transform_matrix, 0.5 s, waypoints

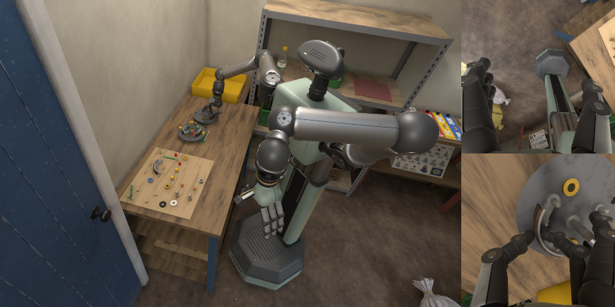R 88 -732 66, 5 -12 -99, 45 -89 13, 7, tips 0 -14 144, 23 78 145, 0 11 145, -23 78 145. L 493 265 496, 0 0 -100, 0 -100 0, 126, tips 0 76 145, 23 -74 147, 0 -74 147, -23 -74 147. Base. Camera 821 558 1135, -41 -59 -70, -86 51 8
right matrix: 0.894 0.445 0.050 0.088 0.448 -0.886 -0.119 -0.732 -0.009 0.129 -0.992 0.066; gripper: 0.007; thumb: 0.000 -0.014 0.144; index: 0.023 0.078 0.145; middle: 0.000 0.011 0.145; ring: -0.023 0.078 0.145
left matrix: 1.000 0.000 -0.002 0.493 0.000 -1.000 0.001 0.265 -0.002 -0.001 -1.000 0.496; gripper: 0.126; thumb: 0.000 0.076 0.145; index: 0.023 -0.074 0.147; middle: 0.000 -0.074 0.147; ring: -0.023 -0.074 0.147
base: 0.000 0.000 0.000

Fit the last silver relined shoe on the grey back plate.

right matrix: 0.882 0.469 0.052 0.091 0.472 -0.874 -0.117 -0.730 -0.009 0.128 -0.992 0.096; gripper: 0.014; thumb: 0.000 -0.018 0.145; index: 0.023 0.091 0.138; middle: 0.000 0.016 0.146; ring: -0.023 0.091 0.138
left matrix: 1.000 0.000 -0.001 0.493 0.000 -1.000 0.000 0.265 -0.001 0.000 -1.000 0.497
